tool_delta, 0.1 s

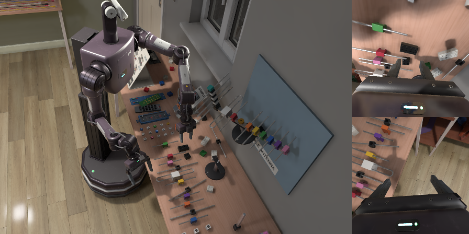R -57 1340 821, 34 88 -34, -71 0 -71, 110. L 181 1349 1092, 10 97 -20, 88 0 48, 50. Base. Camera 1448, 6 73 68, 100 -9 0

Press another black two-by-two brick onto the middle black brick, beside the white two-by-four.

R500500500 L460489523499495498500 B500500500
